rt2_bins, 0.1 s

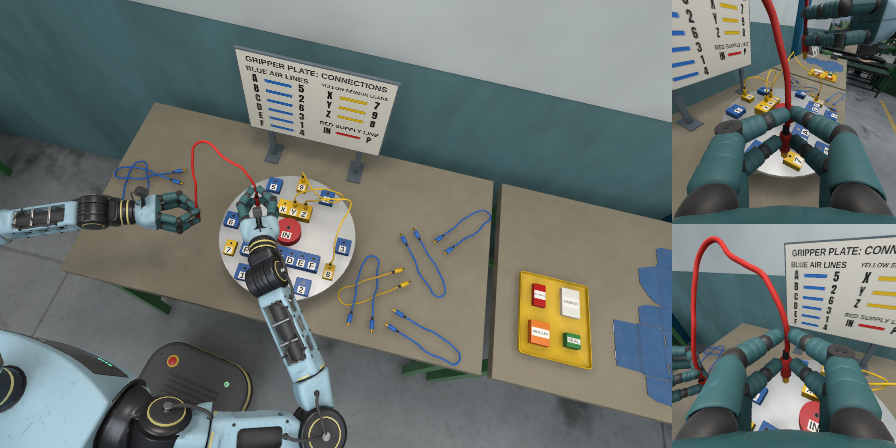R 563 -163 1138, 81 54 -23, 55 -83 -4, 2, tips 19 -7 132, 19 12 132, -19 13 131, -19 -9 131. L 504 -10 1051, 50 -83 -24, -83 -54 13, 0, tips 19 12 130, 19 -2 125, -19 -9 128, -19 13 131. Base. Camera 212 -443 1939, 41 9 -91, 36 -93 7

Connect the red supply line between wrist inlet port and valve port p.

0 133 120 112 131 122 126 254 128 128 128 128 128 128 128 128 128 128 128 128 130 112 122 122 120 128 255 128 128 128 128 128 128 128 128 128 128 128 128 128 128 128
